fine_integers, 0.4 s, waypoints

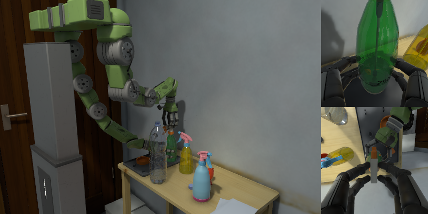R 570 -41 235, -1 1 -100, 19 98 0, 15, tips 19 -16 147, 18 16 147, -18 15 147, -18 -17 147. L 579 -41 64, 73 -62 -29, -64 -77 0, 66, tips 18 43 146, 18 -39 141, -18 -40 140, -18 44 146. Base. Camera -505 -1035 681, 69 69 -22, 71 -71 -1
56978,-4052,23470,-2993,-31175,-83,1547,1868,-1571,14679,1842,1576,14671,-1842,1469,14706,-1842,-1699,14688,57854,-4086,6377,21080,-7651,15569,6638,1805,4298,14627,1842,-3940,14145,-1842,-3977,14011,-1842,4403,14622,0,0,0

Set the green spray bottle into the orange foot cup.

57011,-4033,23529,-2992,-31177,-94,0,1868,139,14007,1842,-544,13801,-1842,-785,13747,-1842,590,13666,57839,-4157,6447,20975,-7711,15549,5169,1806,1920,14218,1842,-799,13147,-1842,-659,13028,-1842,640,13632,65,56,-4
